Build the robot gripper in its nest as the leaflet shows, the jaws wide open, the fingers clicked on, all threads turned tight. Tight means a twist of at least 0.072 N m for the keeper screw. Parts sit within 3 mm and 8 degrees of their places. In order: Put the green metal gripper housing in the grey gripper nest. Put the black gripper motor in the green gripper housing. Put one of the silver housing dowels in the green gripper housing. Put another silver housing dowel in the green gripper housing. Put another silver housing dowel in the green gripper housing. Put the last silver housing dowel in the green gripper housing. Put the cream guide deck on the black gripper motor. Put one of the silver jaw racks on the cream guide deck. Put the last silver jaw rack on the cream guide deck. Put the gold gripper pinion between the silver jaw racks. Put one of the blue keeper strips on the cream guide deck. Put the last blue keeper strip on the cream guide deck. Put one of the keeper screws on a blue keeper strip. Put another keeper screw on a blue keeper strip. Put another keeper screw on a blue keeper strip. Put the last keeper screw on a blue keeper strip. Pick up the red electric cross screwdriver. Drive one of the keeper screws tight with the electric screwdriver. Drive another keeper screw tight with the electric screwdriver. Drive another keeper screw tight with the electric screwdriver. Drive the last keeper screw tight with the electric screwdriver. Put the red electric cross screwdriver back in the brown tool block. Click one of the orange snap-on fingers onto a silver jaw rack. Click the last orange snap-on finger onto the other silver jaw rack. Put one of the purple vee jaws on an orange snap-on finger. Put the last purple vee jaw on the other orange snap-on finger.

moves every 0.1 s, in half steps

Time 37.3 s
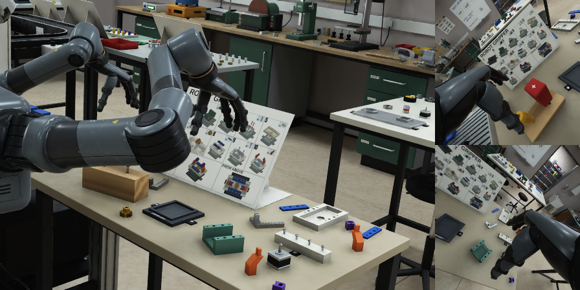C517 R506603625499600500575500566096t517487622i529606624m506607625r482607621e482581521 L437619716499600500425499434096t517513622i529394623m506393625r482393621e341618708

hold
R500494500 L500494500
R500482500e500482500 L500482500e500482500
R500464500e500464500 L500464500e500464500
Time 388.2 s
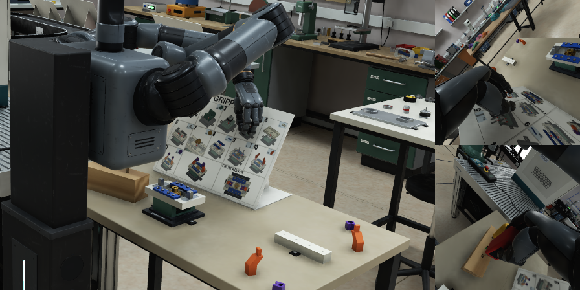C517 R447625704499600500413499549036t517519624i526571624m506571625r486543556e535545647 L529631725500600499455501589019t517471623i525436625m506436625r487459567e435571744

R500526500
R500528498
R500528498
R500526500
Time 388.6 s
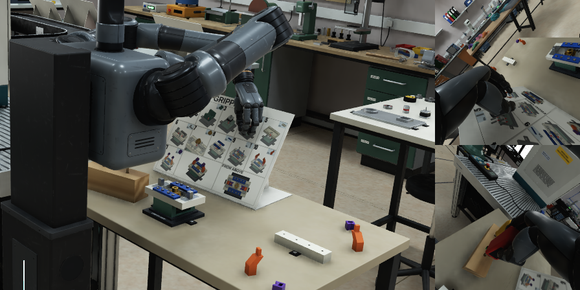C517 R447631704499600500413499549036t517519624i526571624m506571625r486543556e535547649 L529631725500600499455501589019t517471623i525436625m506436625r487459567e435571744

R500518500
R500510500
R500506498
R500504498
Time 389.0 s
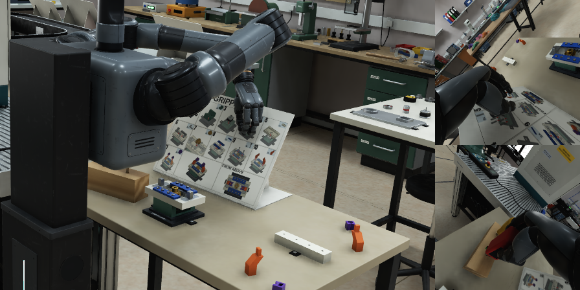C517 R447635704499600500413499549036t517519624i526571624m506571625r486543556e534548650 L529631725500600499455501589019t517471623i525436625m506436625r487459567e435571744

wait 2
R500498500
hold
R500500500t502532491i499485496m499484494
Rt500511498i500495499m500494498
Rt500499500i500501500m500501500
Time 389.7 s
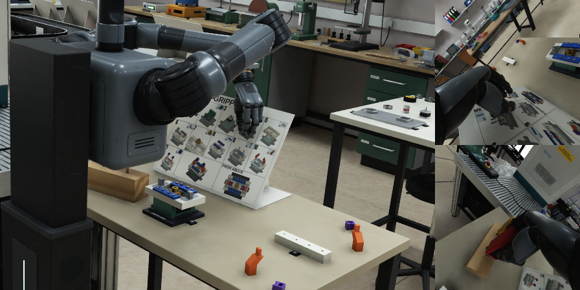C517 R447636704499600500413499549037t517518624i526572624m506572625r486543556e534549650 L529631725500600499455501589019t517471623i525436625m506436625r487459567e435571744

Rt500499500i500502500
Rt500499500i500502500m500502500
Rt500499500i500502500m500502500
Rt500495499i500505500m500505500r500499502
Rt500491499i501510500m500510500r500499505
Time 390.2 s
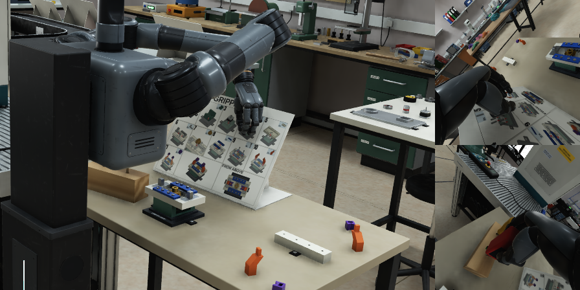C517 R447636704499600500413499549046t517514624i526576625m506576625r486542557e534549650 L529631725500600499455501589019t517471623i525436625m506436625r487459567e435571744

Rt500491500i501512500m500511500r500499505
Rt500495500i501507500m500507500r500499505
Rt500499500r500499505
Rt500501500r500499504
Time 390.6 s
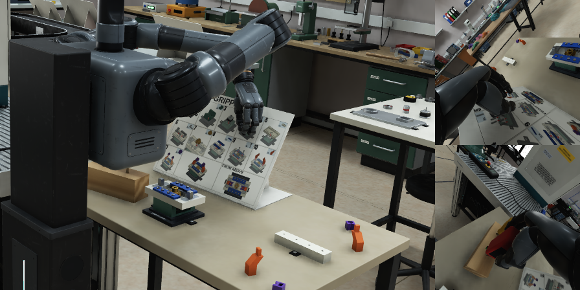C517 R447636704499600500413499549061t517508623i527585625m506585625r487541564e534549650 L529631725500600499455501589019t517471623i525436625m506436625r487459567e435571744

R500498500r500499503
R500492500
R500484500r500500501
R500470498
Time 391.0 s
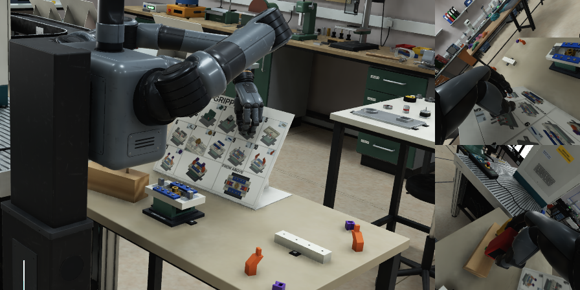C517 R447633704499600500413499549061t517508623i527585625m506585625r487540566e535548650 L529631725500600499455501589019t517471623i525436625m506436625r487459567e435571744

R500460498
R500456500
R500456500
R500454500
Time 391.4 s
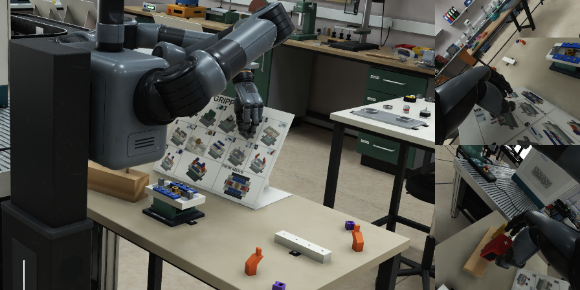C517 R447624704499600500413499549061t517508623i527585625m506585625r487541566e535544646 L529631725500600499455501589019t517471623i525436625m506436625r487459567e435571744

R500458498
R500474500
hold
hold
hold
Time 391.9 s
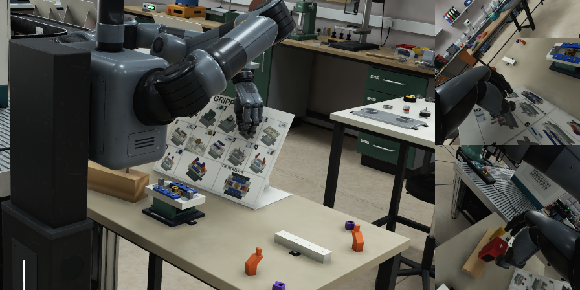C517 R447619704499600500413499549061t517508623i527585625m506585625r487541566e536542644 L529631725500600499455501589019t517471623i525436625m506436625r487459567e435571744

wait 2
Rt500498501i500503501m500495498
Rt500492501i501509501m500481490
Rt500484500i502516500m500463471
Rt500482498i502516498m500465457
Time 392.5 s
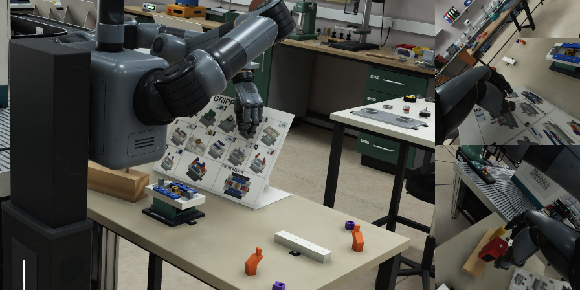C517 R447619704499600500413499549063t517500625i528595626m506565614r487541566e536542644 L529631725500600499455501589019t517471623i525436625m506436625r487459567e435571744

Rt500487497m500479462
Rm500494478
Rm500499492
hold
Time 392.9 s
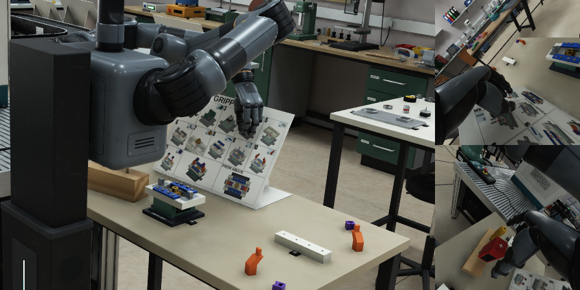C517 R447619704499600500413499549071t517488622i529605624m506544576r487541566e536542644 L529631725500600499455501589019t517471623i525436625m506436625r487459567e435571744

hold
hold
R506492497t500509502i499494501
R519484492500498500500t500515502i499487501
R543484482500496500500t500518502i498484501
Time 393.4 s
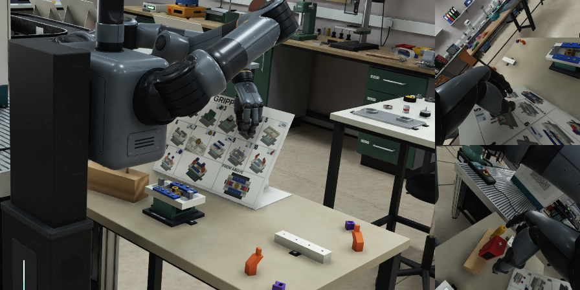C517 R450617703499600500412500548056t517498623i528596625m506544575r487541566e537542643 L529631725500600499455501589019t517471623i525436625m506436625r487459567e435571744

R570492473500492500500t500514500i499487500
R589500465500490500500t500512500i499487500
R599508462500492500500t500513500i499487500
R601514461498492500500t500509500i499487500
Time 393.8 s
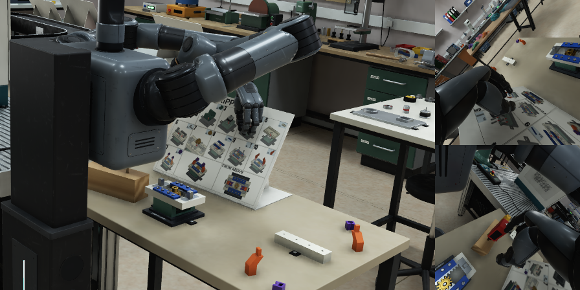C517 R469617696499600501409498542031t517514624i526579625m506544575r487541566e549548628 L529631725500600499455501589019t517471623i525436625m506436625r487459567e435571744

R601518461498490498500t500505500i500495500
R601518461498490498500t500501500i500496500
R601520461500490498500
R598522460500490498500t500502500
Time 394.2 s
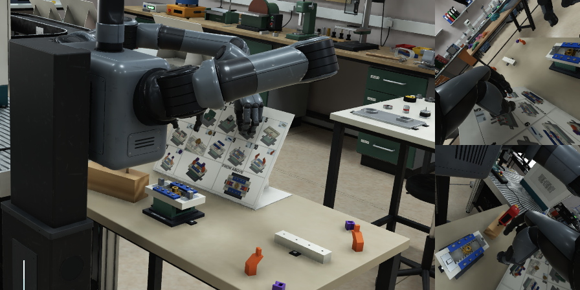C517 R490621688499600501407499536026t517516624i526574625m506544575r487541566e558556610 L529631725500600499455501589019t517471623i525436625m506436625r487459567e435571744

R598522460498490498500i500497500
R599522462498490498500t501512498i499488498m500500497r500500498
R599522464498490498500t500502500i500499500m500500499r500499500
R601524463498490500500i500503500r500500501
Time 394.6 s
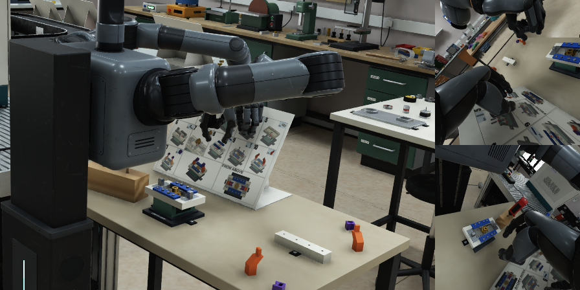C517 R511626679499600500404499529017t517523623i525568624m506544574r487540566e559561595 L529631725500600499455501589019t517471623i525436625m506436625r487459567e435571744

R599524462498490500500m500500501
R599524462500490498500m500500501
R599524462500490498500
R599524462498492498500
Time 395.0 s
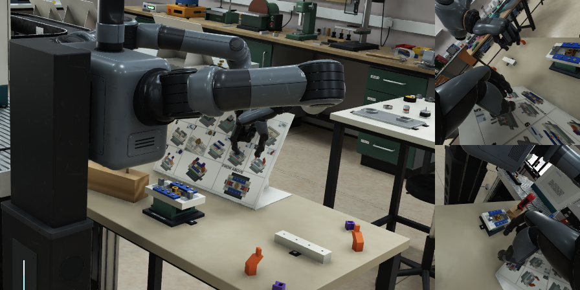C517 R532631671498600501402498522022t517520624i526573625m506544575r487541567e559564586 L529631725500600499455501589019t517471623i525436625m506436625r487459567e435571744

R599524462498492498500
R599526464498490498500
R599526464500490498500e500504498
R599526464500490498500 Le498494498
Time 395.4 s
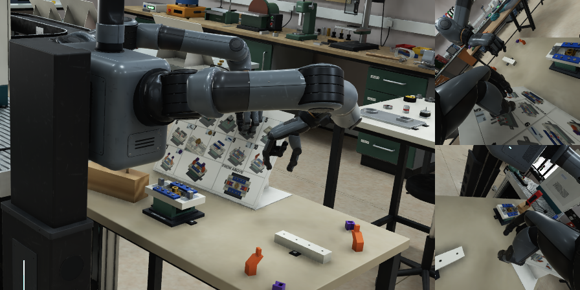C517 R554637663499600501401499515022t517520624i526573625m506544575r487541567e558566583 L529631725500600499455501589019t517471623i525436625m506436625r487459567e435571744

R597526462498490498500
R595528462498490498500
R597528464500492498500
R597530464500492498500
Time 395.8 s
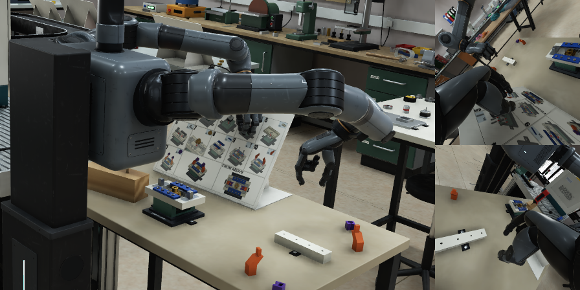C517 R575643655499600500400499508022t517520624i526573625m506544575r487541567e559570585 L529631725500600499455501589019t517471623i525436625m506436625r487459567e435570744

R595532462498490498500
R595536464500490498500
R591538465500492498500
R582540469498492498500
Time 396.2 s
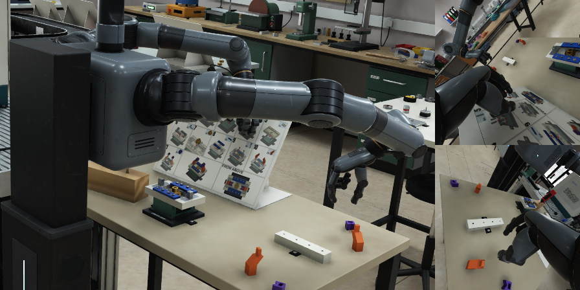C517 R593649648498600500400498503022t517520624i526573625m506544575r487541567e561577593 L529631725500600499455501589019t517471623i525436625m506436625r487459567e435570744

R571540475498492498500
R546536484
R523528492500498498500
hold
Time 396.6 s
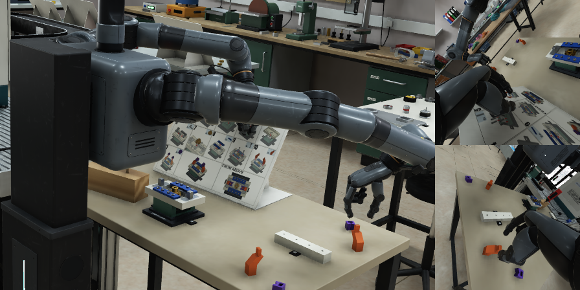C517 R603657644498600500400498499022t517520624i526573625m506544575r487541567e562585602 L529631725500600499455501589019t517471623i525436625m506436625r487459567e435570744

R500504500
hold
hold
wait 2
R500514500
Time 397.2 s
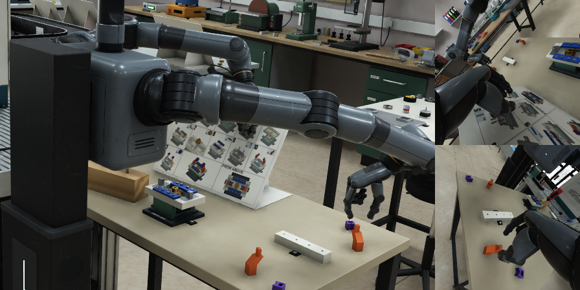C517 R603657644499600500400499499022t517520624i526573625m506544575r487541567e562585602 L529631725500600499455501589019t517471623i525436625m506436625r487459567e435570744

R502526500500498500500
R502536500
R500538500
R500538500
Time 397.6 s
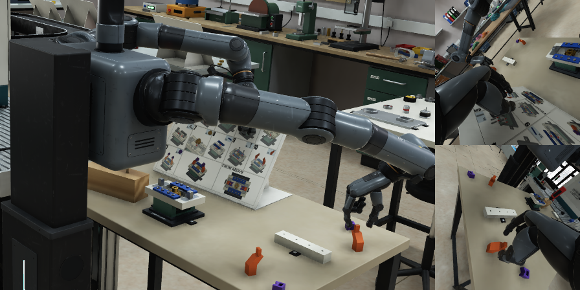C517 R604663644499600500400499498022t517520624i526573625m506544575r487541567e561590605 L529631725500600499455501589019t517471623i525436625m506436625r487459567e435570744

R500534500
R498526500
R498518500
R500510500
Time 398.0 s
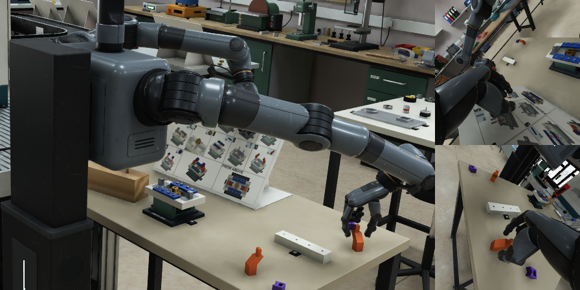C517 R604670644499600500400499498022t517520624i526573625m506544575r487541567e561594607 L529631725500600499455501589019t517471623i525436625m506436625r487459567e435570744

R500506500
hold
hold
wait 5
R500500498t500506500i500496500
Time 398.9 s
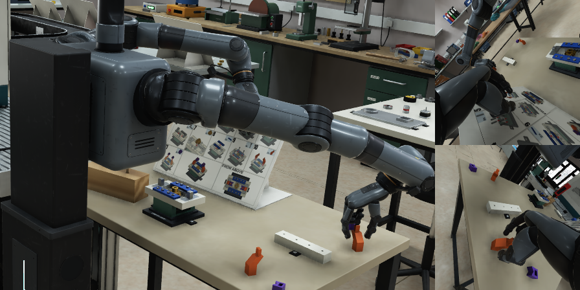C517 R604671644499600500400499498022t517520624i526573625m506544575r487541567e560595607 L529631725500600499455501589019t517471623i525436625m506436625r487459567e435570744

hold
Rt500506500
R500500500t500505500i500496500
Rt500504500
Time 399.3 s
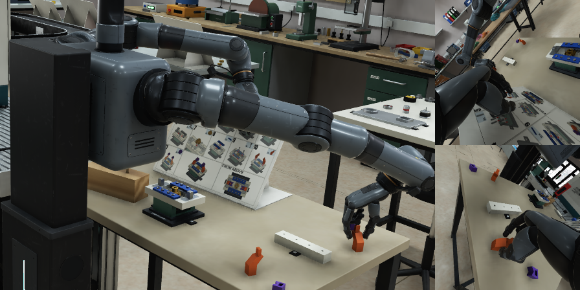C517 R604671644499600500400499498013t517527624i525568625m506544575r487541567e560595607 L529631725500600499455501589019t517471623i525436625m506436625r487459567e435570744

Rt500504500i500496500
Rt500504500i500496500
Rt500504500i500496500
Rt500505500i500496500
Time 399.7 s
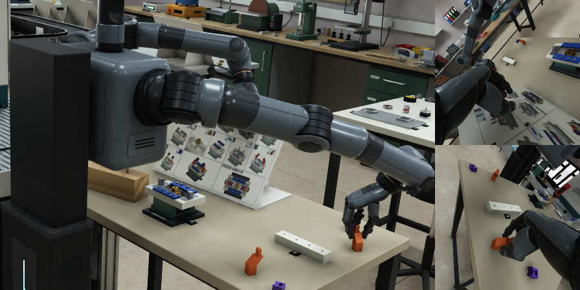C517 R604671644499600500400499498007t517530624i525564625m506544575r487541567e560595607 L529631725500600499455501589019t517471623i525436625m506436625r487459567e435570744

Rt500501500i500501500
Rt501509497i500492497m500500499r500500498
Rt502519493i499482493m500500497r500500497
Rt503525490i498475490
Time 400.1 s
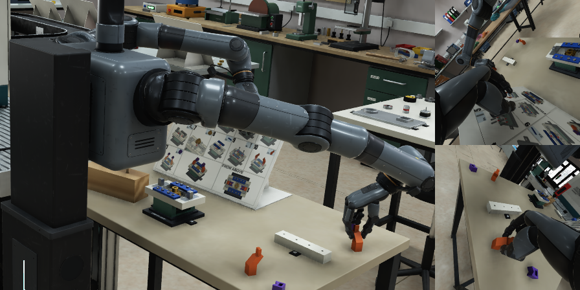C517 R604671644499600500400499498004t516533623i525563624m506544573r487541565e560595607 L529631725500600499455501589019t517471623i525436625m506436625r487459567e435570744

Ri498477490m500500497r500500497
R500496500i498477490m500500497r500500497
R500492500i498477490m500500497
R500488500t507522492m500500497r500500497
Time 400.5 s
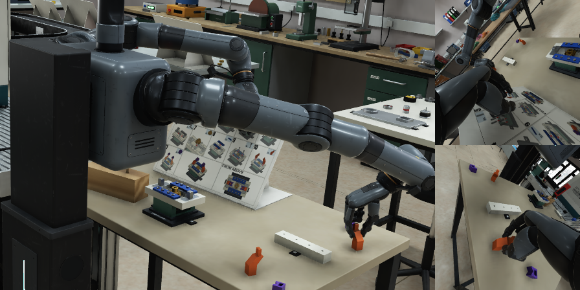C517 R604670644499600500400499498003t514534623i525562624m506544569r487541562e560594607 L529631725500600499455501589019t517471623i525436625m506436625r487459567e435570744

R498484500
R498486500m500500497r500500497
hold
R500498500t508523491m500500497r500501497
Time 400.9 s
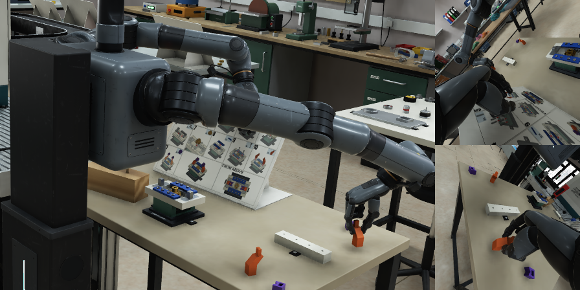C517 R604668644499600500400499498003t514534623i525562624m506544566r487541559e561592606 L529631725500600499455501589019t517471623i525436625m506436625r487459567e435570744

hold
hold
R490494502m500501498r500501499
R476488504500498498500
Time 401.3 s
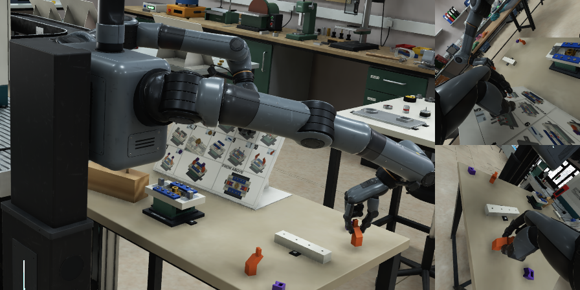C517 R602667644499600500400499498003t515534623i525562624m506544564r487542557e561591605 L529631725500600499455501589019t517471623i525436625m506436625r487459567e435570744

R453480511500494498500e504450457
R428474515500492500500
R410472518500490502500
R400472522498490502500
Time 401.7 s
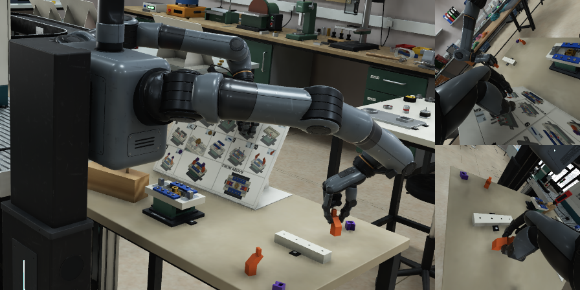C517 R586662647500600499400500491003t515534623i525562624m506545563r486542556e562581595 L529631725500600499455501589019t517471623i525436625m506436625r487459567e435570744

R396472523498488500500
R396474523500488500500
R396476523500488502500
R394474523498490502500
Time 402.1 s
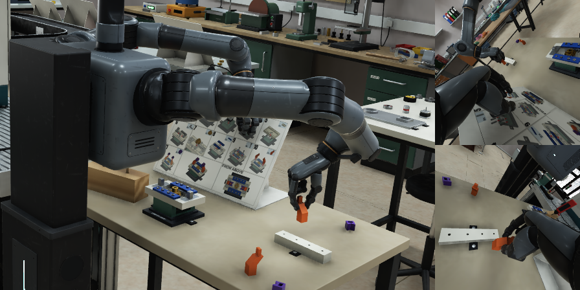C517 R564657652500600498402500482003t515534623i525562624m506545563r486542556e561574588 L529631725499600499455501589019t517471623i525436625m506436625r487459567e435570744

R394476523498488502500e498480500
R396476523498488502500t508523491i498476489
R396476523498488502500
R396476523498488502500
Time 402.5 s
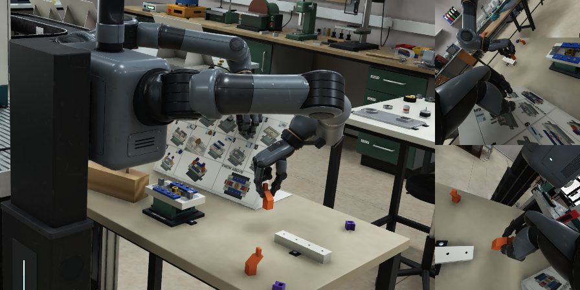C517 R541652657500600497404499473004t516534623i525562624m506545563r486542556e560571589 L529631725499600499455501589019t517471623i525436625m506436625r487459567e435570744

R396478523500490500500
R394478521498490500500
R394478523498488502500
R396478523500488502500e501492553
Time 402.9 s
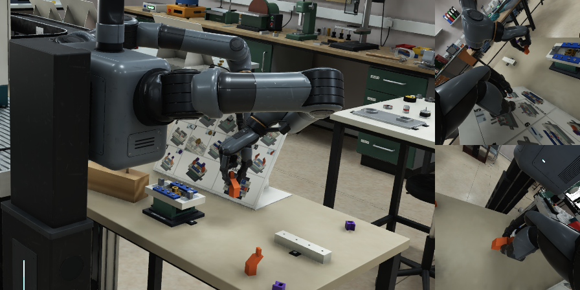C517 R519647661501600496406499465004t516533623i525562624m506545563r486542556e561571596 L529631725500600499455501589019t517471623i525436625m506436625r487459567e435570744

R396480523500488502500e501494559
R396480521500488500500
R406484519500490500500
R422492516498492502500
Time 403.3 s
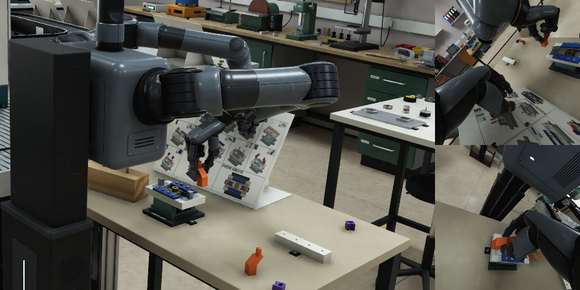C517 R498643666502600495409500458004t516533623i525562624m506545563r486542556e561570610 L529631725500600499455501589019t517471623i525436625m506436625r487459567e435570744

R449506511
R475518507500498502500
R492522501
R500520498
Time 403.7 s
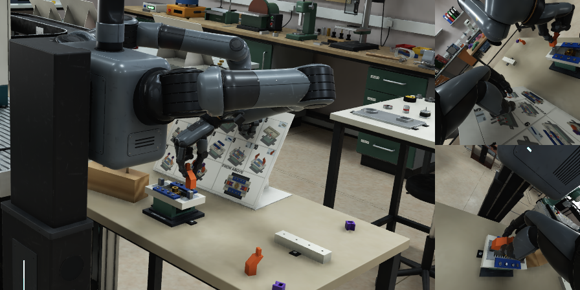C517 R493646667501600495410499456004t516533623i525562624m506545563r486542556e560572617 L529631725500600499455501589019t517471623i525436625m506436625r487459567e435570744

R502512498
R500504500
hold
hold
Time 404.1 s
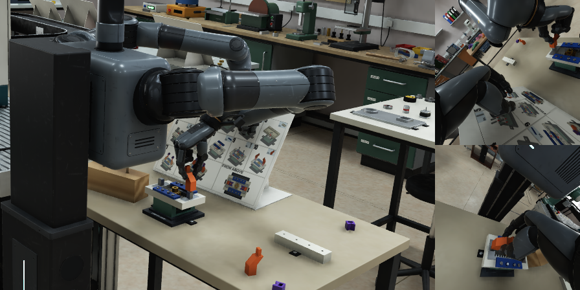C517 R493648667501600495410498456004t516533623i525562624m506545563r486542556e560573617 L529631725500600499455501589019t517471623i525436625m506436625r487459567e435570744

R500500500502496500500
R500502500504492501500
R500504502
R500504500
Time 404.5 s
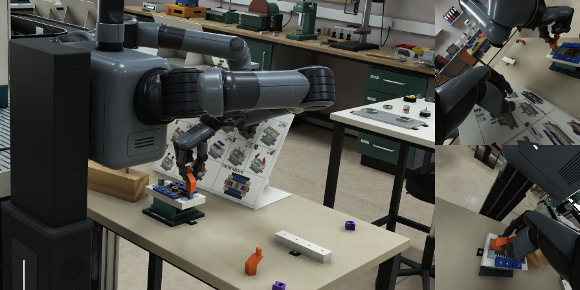C517 R493648667500600497412499453004t517533623i525562624m506545563r486542556e560574617 L529631725500600499455501589019t517471623i525436625m506436625r487459567e435570744

R500504500
R500504500
R500506500
hold
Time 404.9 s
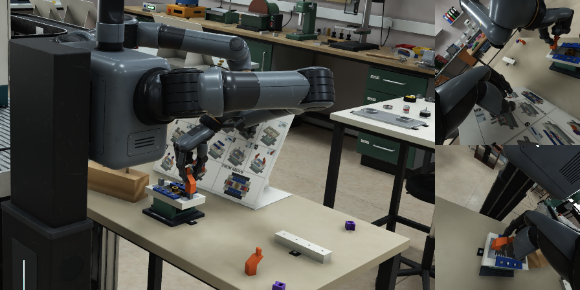C517 R493650667500600497412499453004t517533623i525562624m506545563r486542556e560574617 L529631725500600499455501589019t517471623i525436625m506436625r487459567e435570744

hold
hold
R500508500
R500514500
R500516500
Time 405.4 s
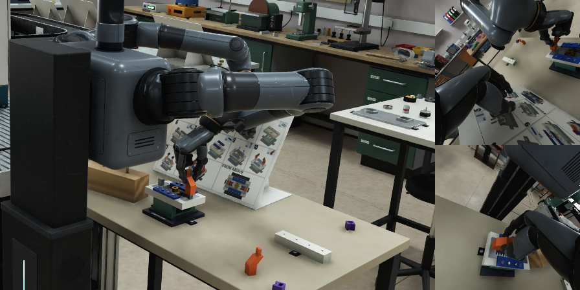C517 R493651667500600497412499453004t517533623i525562624m506545563r486542556e560575618 L529631725500600499455501589019t517471623i525436625m506436625r487459567e435570744

R500516498
R500512498
R500508500
R500506500
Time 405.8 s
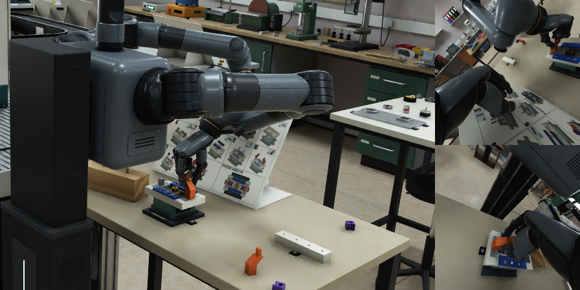C517 R493654667500600497412499453004t517533623i525562624m506545563r486542556e560576618 L529631725500600499455501589019t517471623i525436625m506436625r487459567e435570744

R500506500
R500510500
R500512500
R502512500
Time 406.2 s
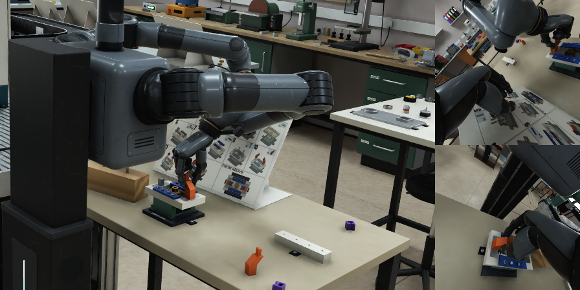C517 R492654667500600497412499453004t516533623i525562624m506545563r486542556e560577618 L529631725500600499455501589019t517471623i525436625m506436625r487459567e435569744

R502514500
R502516500
R502518500
R502520500t503524491i498478491
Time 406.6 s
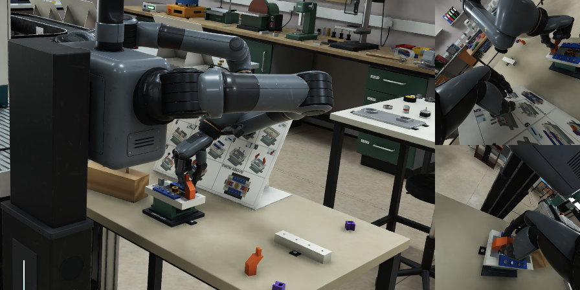C517 R492654667500600497412499453004t516533623i525562624m506545563r486542556e560577618 L529631725500600499455501589019t517471623i525436625m506436625r487459567e435570744

R502522500
hold
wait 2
R502514500
R502508500
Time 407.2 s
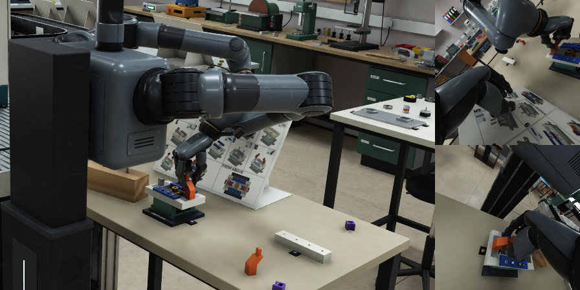C517 R493655667500600497412499453003t514533623i525561624m506545563r486542556e560577618 L529631725500600499455501589019t517471623i525436625m506436625r487459567e435570744

R502504500
R502500500
R500496500
R500492500
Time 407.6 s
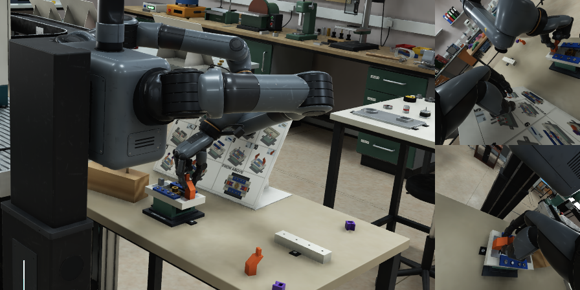C517 R493654667500600497412499453004t514534623i525562624m506545563r486542556e560577618 L529631725500600499455501589019t517471623i525436625m506436625r487459567e435570744

hold
hold
hold
Rt503512496i499488496 L500500498
Rt500501500i500500501
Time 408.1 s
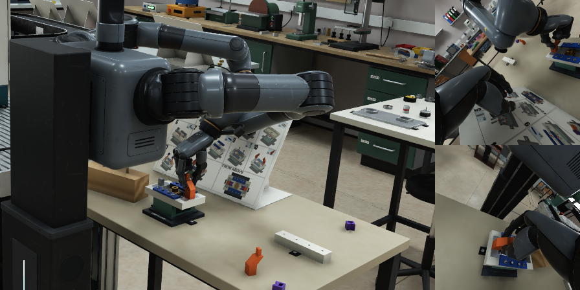C517 R493654667500600497412498453004t514533623i525562624m506545563r486542556e560577618 L529631725500600499455501589019t517471623i525436625m506436625r487459567e435569744

Rt500499500i500501500
Rt500499500i500501500
Rt500498500i500501499
Rt500498500i500502500
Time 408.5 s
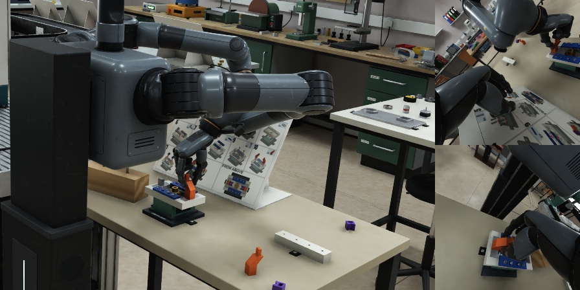C517 R493653667500600497412499453008t514531623i525565625m506545563r486542556e560576618 L529631725500600499455501589019t517471623i525436625m506436625r487459567e435569744

Rt502491500i501507500m500499504r500499504
Rt502492500i501508500m500500506r500498506
Rt502494500i500505500m500501507r500498507
R500500500i500500501m500500506r500499506
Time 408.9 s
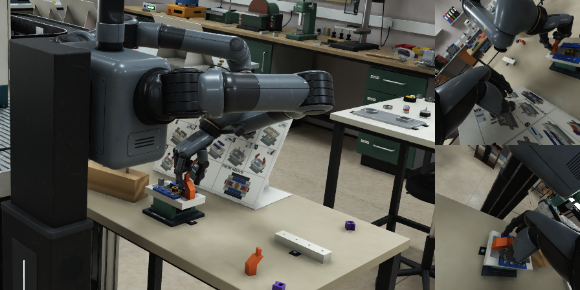C517 R493653667500600497412499453019t516523623i526572625m506545569r487540563e560576618 L529631725500600499455501589019t517471623i525436625m506436625r487459567e435570744

R500496500t501499500i500498500m500500505r500500504
R500488500m500499504r500500503
R500476500
R498460500
